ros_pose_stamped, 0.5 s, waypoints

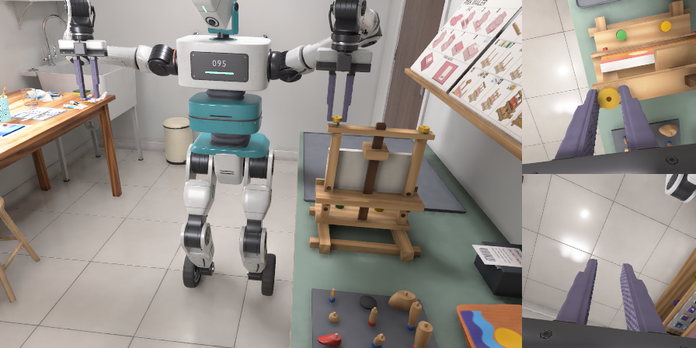R 313 -394 1077, 13 3 -99, -25 97 0, 30. L 485 383 1104, 0 1 -100, 4 100 1, 26. Base. Camera 1422 280 1379, -89 -9 -44, -11 99 3
right_pose: {position: {x: 0.3126, y: -0.3937, z: 1.0771}, orientation: {x: -0.128, y: 0.989, z: 0.007, w: 0.069}}
right_gripper: {position: 0.0304}
left_pose: {position: {x: 0.4852, y: 0.3834, z: 1.1045}, orientation: {x: -0.021, y: -1.000, z: -0.006, w: 0.001}}
left_gripper: {position: 0.0264}
base: {forward: 0.0000, left: 0.0000, turn_left: 0.000}

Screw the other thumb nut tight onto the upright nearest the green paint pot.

right_pose: {position: {x: 0.3132, y: -0.3931, z: 1.0772}, orientation: {x: -0.123, y: 0.990, z: 0.008, w: 0.065}}
left_pose: {position: {x: 0.4854, y: 0.3848, z: 1.0994}, orientation: {x: -0.020, y: -1.000, z: -0.006, w: 0.003}}
left_gripper: {position: 0.0404}
base: {forward: 0.0000, left: 0.0000, turn_left: -0.001}
